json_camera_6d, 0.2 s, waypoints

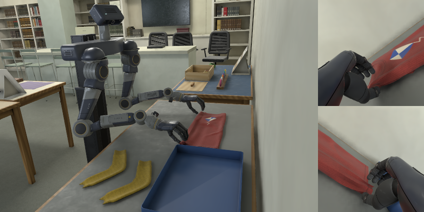R 117 166 1250, 58 81 8, 75 -49 -45, 31, tips 15 24 124, 21 70 125, 4 70 125, -12 69 122, -28 72 110. L 264 29 1622, 58 81 8, -75 49 45, 30, tips 15 -24 124, 21 -69 125, 4 -70 125, -13 -70 122, -28 -72 109. Base. Camera 599, -5 -94 -32
{"right": {"position": [0.117, 0.166, 1.250], "rotation": [0.324, -0.321, 0.890, 0.748, -0.490, -0.449], "gripper": 0.031, "thumb": [0.015, 0.024, 0.124], "index": [0.021, 0.070, 0.125], "middle": [0.004, 0.070, 0.125], "ring": [-0.012, 0.069, 0.122], "little": [-0.028, 0.072, 0.110]}, "left": {"position": [0.264, 0.029, 1.622], "rotation": [-0.326, 0.322, -0.889, -0.746, 0.490, 0.451], "gripper": 0.030, "thumb": [0.015, -0.024, 0.124], "index": [0.021, -0.069, 0.125], "middle": [0.004, -0.070, 0.125], "ring": [-0.013, -0.070, 0.122], "little": [-0.028, -0.072, 0.109]}, "base": [0.000, 0.000, 0.000]}

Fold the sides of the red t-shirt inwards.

{"right": {"position": [0.103, 0.163, 1.253], "rotation": [0.324, -0.319, 0.891, 0.750, -0.488, -0.447], "gripper": 0.031, "thumb": [0.015, 0.023, 0.124], "index": [0.021, 0.070, 0.125], "middle": [0.004, 0.070, 0.125], "ring": [-0.013, 0.070, 0.122], "little": [-0.028, 0.072, 0.110]}, "left": {"position": [0.250, 0.026, 1.625], "rotation": [-0.326, 0.319, -0.890, -0.748, 0.488, 0.449], "gripper": 0.031, "thumb": [0.015, -0.024, 0.124], "index": [0.021, -0.070, 0.125], "middle": [0.004, -0.070, 0.125], "ring": [-0.013, -0.069, 0.121], "little": [-0.028, -0.072, 0.110]}, "base": [0.000, 0.000, 0.000]}
